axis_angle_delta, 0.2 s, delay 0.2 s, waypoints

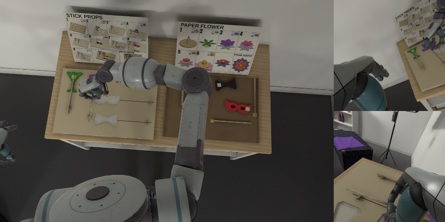R 629 153 59, -27 5 -96, 21 98 0, 0, tips 24 47 133, 27 68 135, 9 55 86. L 403 465 271, 0 0 -100, -100 0 0, 119, tips 21 14 152, 30 -130 154, 6 -130 154. Base. Camera 162 -167 1504, 23 -4 -97, -13 -99 1

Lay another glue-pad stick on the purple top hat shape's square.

right position: 0.2 1.6 -2.4; rotation: 0.33 -0.31 -0.89 0.8; gripper: 0.0; thumb: 0.0 0.3 -0.1; index: 0.0 -0.2 -0.1; middle: 0.0 0.0 0.1
left position: 0.1 -0.1 0.0; rotation: -0.96 0.10 0.26 0.3
base: 0.0 0.0 0.0
